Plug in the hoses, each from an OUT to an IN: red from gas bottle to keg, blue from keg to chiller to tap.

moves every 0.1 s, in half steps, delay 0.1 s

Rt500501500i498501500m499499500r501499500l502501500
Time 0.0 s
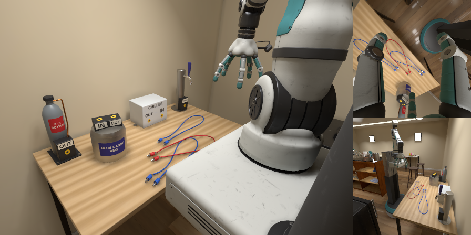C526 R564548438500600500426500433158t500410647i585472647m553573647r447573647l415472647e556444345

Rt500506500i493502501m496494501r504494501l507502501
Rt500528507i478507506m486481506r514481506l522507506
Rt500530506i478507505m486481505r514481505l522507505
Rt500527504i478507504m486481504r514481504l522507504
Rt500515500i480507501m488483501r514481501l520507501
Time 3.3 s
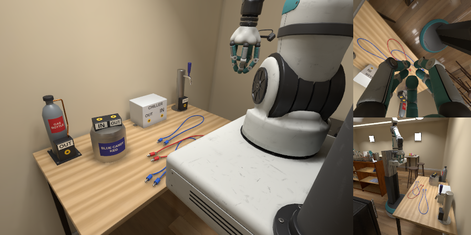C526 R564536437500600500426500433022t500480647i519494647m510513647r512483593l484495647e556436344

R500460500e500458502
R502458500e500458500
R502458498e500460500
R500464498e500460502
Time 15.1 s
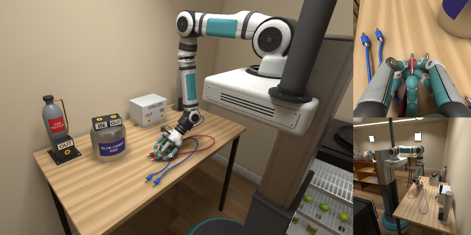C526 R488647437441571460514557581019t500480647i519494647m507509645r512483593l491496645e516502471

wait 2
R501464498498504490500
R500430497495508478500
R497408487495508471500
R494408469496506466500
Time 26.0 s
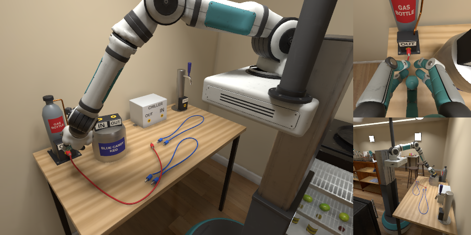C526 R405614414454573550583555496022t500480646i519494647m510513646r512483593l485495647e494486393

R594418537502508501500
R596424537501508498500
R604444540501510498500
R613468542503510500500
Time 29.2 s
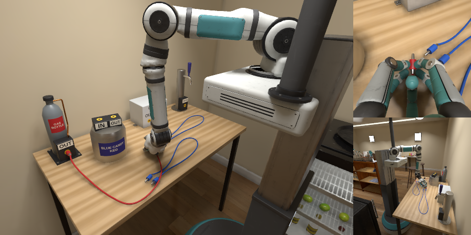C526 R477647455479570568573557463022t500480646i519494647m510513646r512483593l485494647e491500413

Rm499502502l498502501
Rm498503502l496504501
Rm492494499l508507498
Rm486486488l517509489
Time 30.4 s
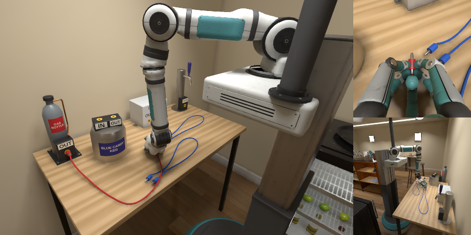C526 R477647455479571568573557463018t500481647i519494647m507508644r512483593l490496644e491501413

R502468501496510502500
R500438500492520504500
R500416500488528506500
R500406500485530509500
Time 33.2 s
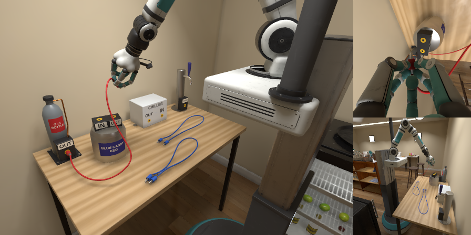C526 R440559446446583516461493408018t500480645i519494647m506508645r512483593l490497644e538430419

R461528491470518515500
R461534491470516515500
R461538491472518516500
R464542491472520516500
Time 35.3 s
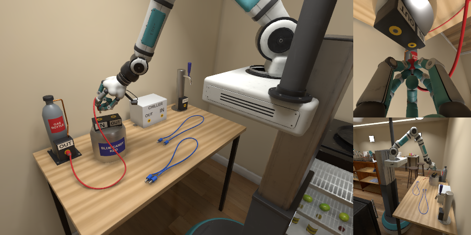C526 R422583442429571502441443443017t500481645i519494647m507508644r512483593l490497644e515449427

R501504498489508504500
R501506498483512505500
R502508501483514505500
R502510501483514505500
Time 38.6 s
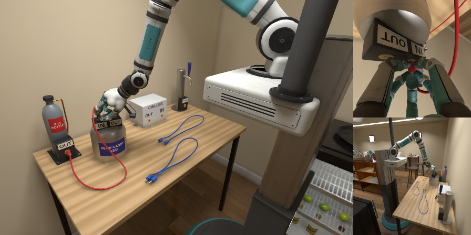C526 R421595441427568505436434462020t500480647i519494647m504513645r512483593l486503644e507459428

R511532499
R514528499
R516526500t500496501
R516522500499500494500t500494502
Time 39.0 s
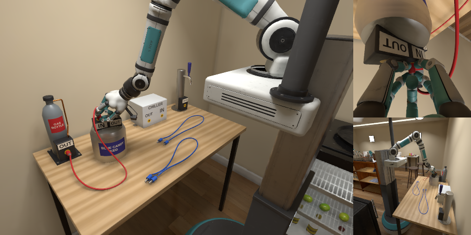C526 R422597441426567505436433462019t500483645i519494647m503515645r512483593l485506644e507460428

R510512500t500491502i501498500
R502500501t500489503
R493488502t500489504
R490482502
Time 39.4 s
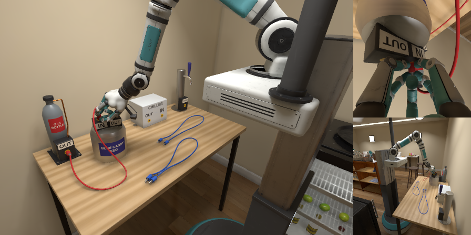C526 R422596441427568505435434462021t500480645i519493646m504513645r512483593l485504645e507459428

R493486502
R499490502t500511498i500501500m490493493l510505494
Rt500518494m488495493l508507494
Rt500512496
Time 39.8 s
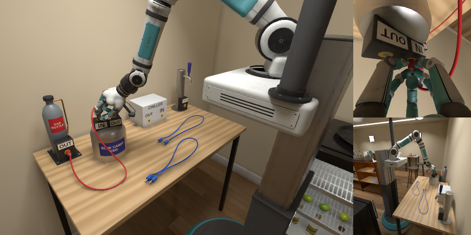C526 R421594442428570505434435462019t500478647i520493646m508506644r512483593l490497645e508458427

Rt500503498
Rt500500498
Rt500499498
hold
Rt500497502m503505499l493498499
Rt500497504m505508500l491498500
Rm505508500l491498500
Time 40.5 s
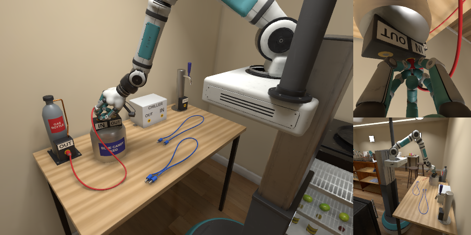C526 R420594442428569505434435462018t500481645i520494646m508507643r512483593l489497644e508458427

Rt500500503m505508500l493498501
Rt500503500m503504500l499500500
Rt500505497m501501500l502500500
Rt500506494
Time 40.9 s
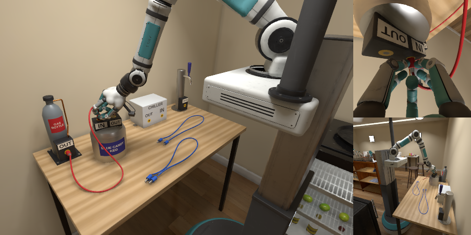C526 R420593442428569505435435462025t500479649i520494646m513514642r512483593l481495644e508458427

Rt500505493
Rt500503493
Rl501500500
Rt500499499
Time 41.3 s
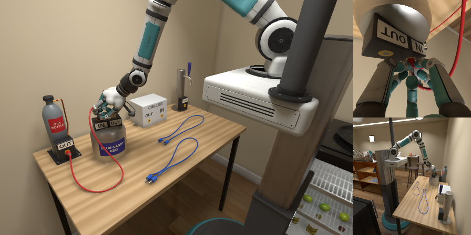C526 R420594442428569505435435462021t500484641i520494646m512514642r512483593l483495644e508458427

Rt500497504m500500501
Rt500496506
R506498499503498500500
R520490498511488499500t500498504
R535482498520476498500t500499502m499500500
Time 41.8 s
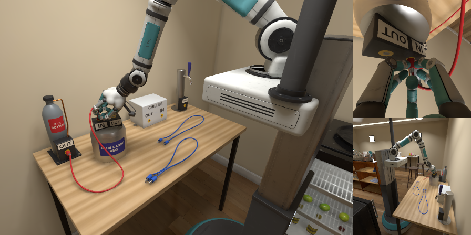C526 R421594442428569505435435461023t500480646i520494646m512513643r512483593l483495644e508458427

R548474498528466497500m498500502l501500501
R554472497534460496500t500501499l501500502
R555476496535458498500m498500502
R552484496535458498500
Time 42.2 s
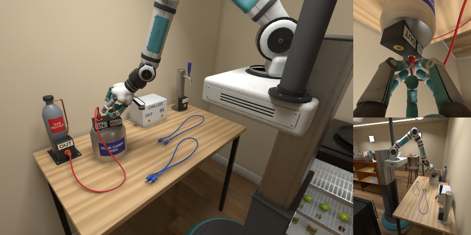C526 R431588441429570501448449431023t500480647i520494646m511514645r512483593l484495646e513451428

R545496492535458498500m499499501l501500501
R537510489534456496500
R533518488532454498500
R532520490532454498500
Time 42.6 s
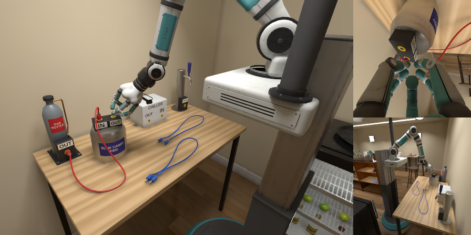C526 R440589439431572497474471408022t500480647i520494646m510513646r512483593l484495647e517448429

R533520488531454497500
R534520486530454498500
R534520489530454501500
R534520489530454501500
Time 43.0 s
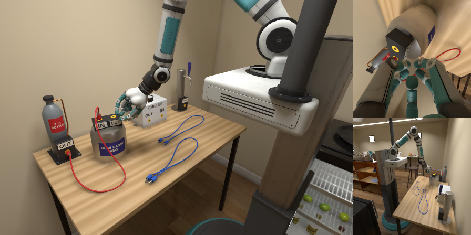C526 R446594436434575490508494400022t500480647i520494646m510513646r512483593l485495647e516449431

R533520488530454501500
R533520488529452503500
R534520486527452504500
R536520488527452504500
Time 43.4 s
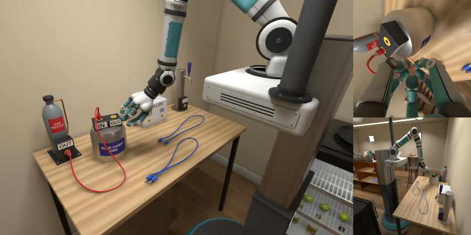C526 R453599433437576484542516411022t500480647i520494646m510513646r512483593l485495647e515452434

R534520489526452506500
R533520488526452506500
R534520486525452507500
R534520486524450509500
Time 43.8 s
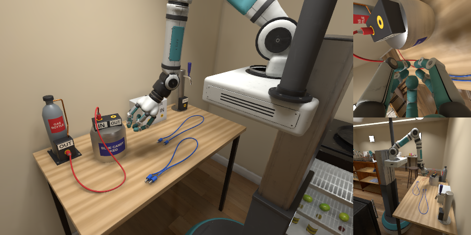C526 R459603431441578478566532432022t500480647i520494646m510513646r512483593l485495647e514454437

R534520489524450509500
R534522489524450509500
R536522488522450510500
R534522486521452512500
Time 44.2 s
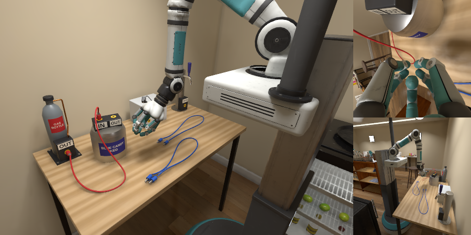C526 R467609428446579470584547473022t500480647i520494646m510513646r512483593l485495647e513458440

R534522486520452514500
R536520488519450515500
R536522488519450515500
R536522488517450517500
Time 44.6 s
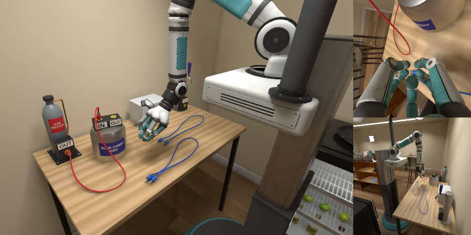C526 R474614425450578463581557512022t500480647i520494646m510513646r512483593l485495647e512462444

R536522488516450518500
R536522488516450518500
R536522488516450521500
R536522488515452523500
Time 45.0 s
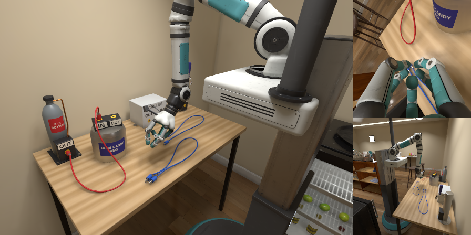C526 R480618422455577456565563543022t500480647i520494646m510513646r512483593l485495647e511468449

R536522488514452524500
R534524486514452524500
R533524488513452526500
R529526490511454527500
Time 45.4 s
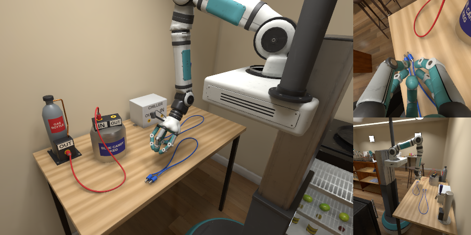C526 R488624419460575447528565571022t500480647i520494646m510513646r512483593l485495647e511474454

R518532494513454528500
R508536499513456528500
R503530500510464523500
R503522500506476518500
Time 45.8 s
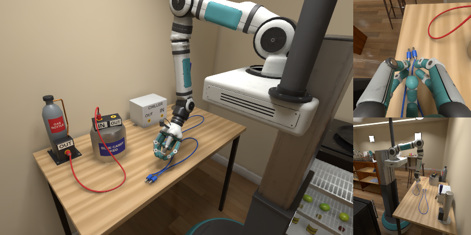C526 R491631417463572441490560579022t500480647i520494646m510513646r512483593l485495647e510483458

R503510500504488511500
hold
hold
R499508486500502500500
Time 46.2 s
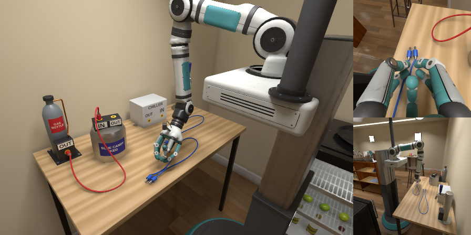C526 R491633417463571440479557579022t500480647i520494646m510513646r512483593l485495647e509487459

R494520469500504500500
R491528457500508500500
R491532454500510500500
R493538458500508500500
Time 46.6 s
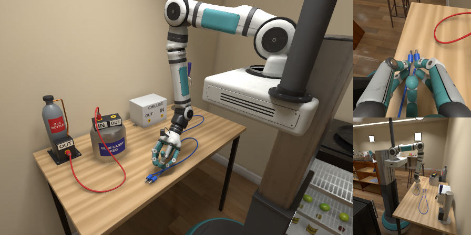C526 R490638410461571441483557580022t500480647i520494646m510513646r512483593l485495647e505492455

R495540468500506500500
R497532482
R498522496
R502510501
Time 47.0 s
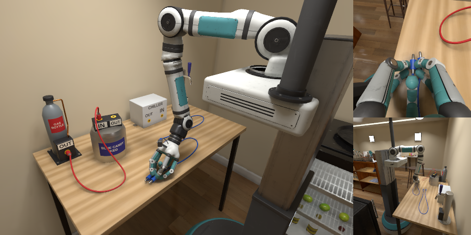C526 R488646405459571442486557581022t500480647i520494646m510512646r512483593l485495647e500500448

hold
Rl498501500
Rl498502500
Rl497502500
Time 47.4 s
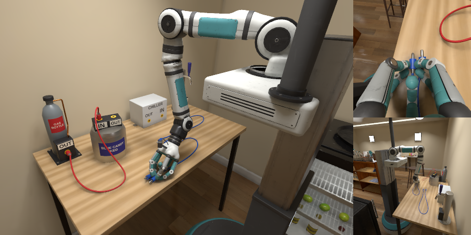C526 R488647405459571442486557581021t500480647i520494646m511510646r512483593l485494646e500502448

Rm499503501l496503501
hold
R500502500l496503502
R500504500l496504503
R500504500
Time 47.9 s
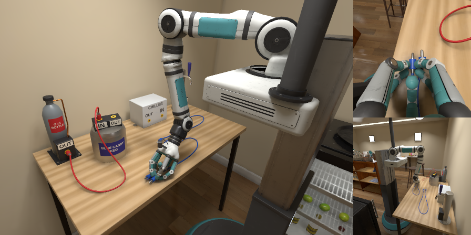C526 R488647405459571442486557581021t500480647i520494646m510511646r512483593l485495646e500502448

Rl495504503
R500504500l493505503
Rl490505503
Rl489505503
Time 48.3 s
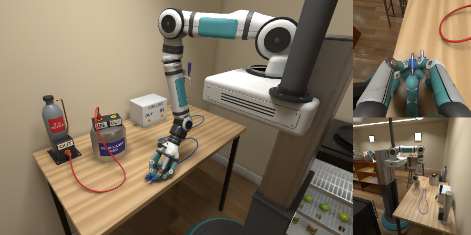C526 R488647405459571442486557581021t500480647i520494646m510510645r512483593l487495647e500502448

Rl487506502
R500504500500500497500l486506502
R500504500497500495500l485507502
R503504500495500493500
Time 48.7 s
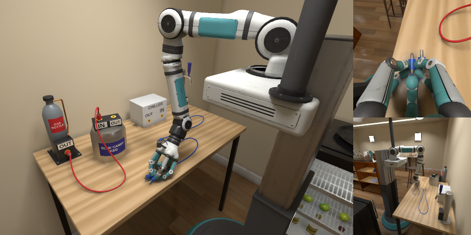C526 R487647405460571442486558580020t500480647i520494646m509510645r512483593l484494646e500502448

R504504501497500495500l487508504
Ri499500501l491509504
Rl496510502
Rl499510502
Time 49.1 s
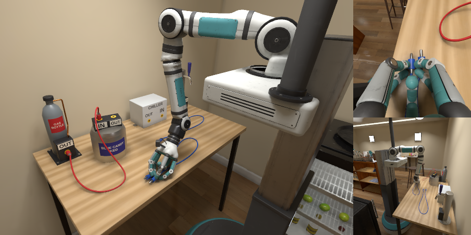C526 R487647405462570440488560579020t500480647i519494647m510509645r512483593l484495646e500502448

Ri500500499
Rl498508502
Rl495507502
R501504498503500503500l492505502
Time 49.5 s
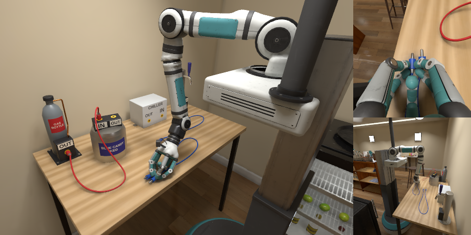C526 R488647405462571440488561579021t500480647i519494646m511510646r512483593l488497647e500502449

R501502498505500504500l488503502
R501500498505500504500l489502500
R503498497503500505500l489502500
Rl488500501
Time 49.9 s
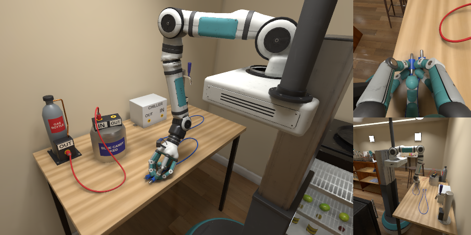C526 R487647405460571442487558580020t500480647i519493646m509510645r512483593l485497645e500501448

Rl490498503
Rl494496505
Rl503497502
Rm492491497l502498503
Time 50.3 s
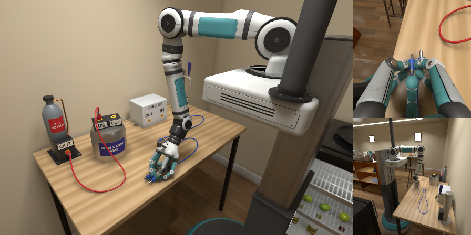C526 R487646405459571442486558580021t500480647i519493646m509511646r512483593l481494646e500501448

Rm489486490l509503500
Rm488486489l517507490
Ri500501501m491489489l517508488
Rm488487486
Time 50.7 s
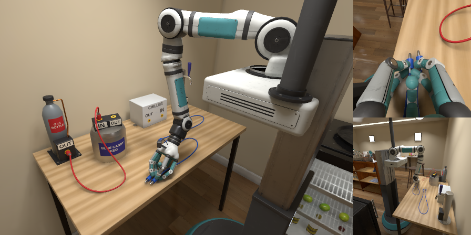C526 R487647405460571442486558581014t500480647i519493646m503502641r512483593l487493647e500501448

Rm487488486l513507490
Rt500501499i501501500
Rt500503498
Rt500504497i502501499m488488487l514508490
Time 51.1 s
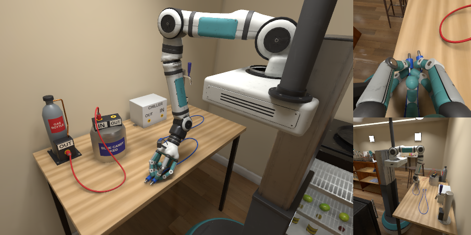C526 R487647405460571442486558581014t500480646i519494647m503502641r512483593l486493646e500501448

Rt500504497
hold
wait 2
Rt500497504i499499501m506509503l497504502
Rt500496505m506508501l495506503
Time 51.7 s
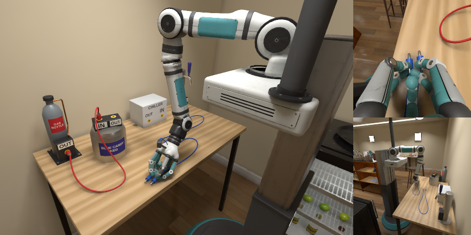C526 R487647405460571442486558581012t500482644i520494646m503502641r512483593l486493646e500501448

Rt500496506l494508503
Rt500499501m507509502
Rt500501498m505506503l494506501
Rt500502497m502504503l493505501
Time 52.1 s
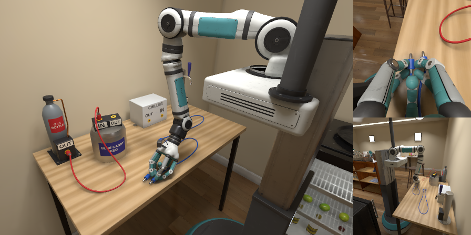C526 R487646405460571442486558580021t500477650i520493647m508510642r512483593l485496647e500501448

Rm500501502l493504500
Rt500501499l493503500
Rl493502500
Rl495501501
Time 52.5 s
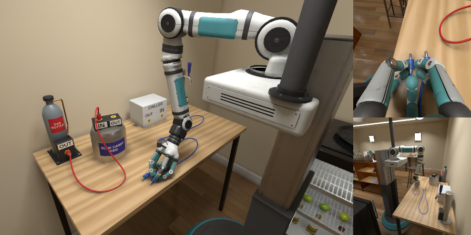C526 R487646405460571442486558580023t500480647i519493647m511513644r512483593l484496646e500501448

Rl496500502
Rl498499503
Rl502499502
R503496500l505498502
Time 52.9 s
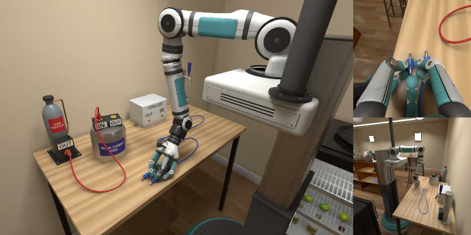C526 R487647405460571442486558580022t500480647i519493647m511513644r512483593l483496646e500501448

R504494498
R505496497l502500500
R506500492m499500501l499501499
R505504494l498501499
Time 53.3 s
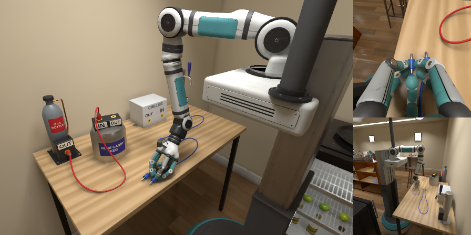C526 R488646404460571442486558581022t500480647i519493647m511513645r512483593l487494648e500501448

R504506498
Rm499500501
Rl497501500
Rl496502500
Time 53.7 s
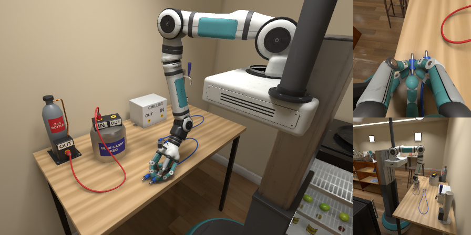C526 R488647404459571442486558581022t500480647i519493647m511512646r512483593l486494647e500502447

Rl494502500
Rm499502500l494503501
Rl493503502
Rm499501500l494503503
